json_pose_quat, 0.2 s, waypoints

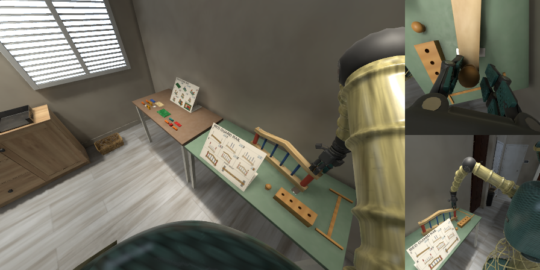R 763 -440 219, 0 0 -100, 52 -85 0, 47. Base. Camera 128 29 883, 69 26 -68, 35 -94 0
{"arm": {"position": [0.763, -0.440, 0.219], "rotation": [0.002, 0.963, 0.270, 0.002], "gripper": 0.047}, "base": [0.000, 0.000, 0.000]}

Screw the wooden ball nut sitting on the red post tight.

{"arm": {"position": [0.763, -0.441, 0.219], "rotation": [0.001, 0.863, 0.505, 0.003]}}
